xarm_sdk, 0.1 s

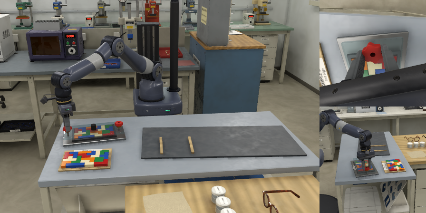R 531 -425 59, 0 0 -100, -95 -33 0, 34. Base. Camera 1923 -145 716, -92 10 -38, 11 99 0
arm.set_servo_cartesian([531.2, -425.4, 59.0, 179.9, -0.1, -71.0])
arm.set_gripper_position(262)
base.move(0.0, 0.0, 0.0)

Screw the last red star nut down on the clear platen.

arm.set_servo_cartesian([531.0, -424.9, 58.2, 180.0, 0.4, -99.1])
arm.set_gripper_position(216)
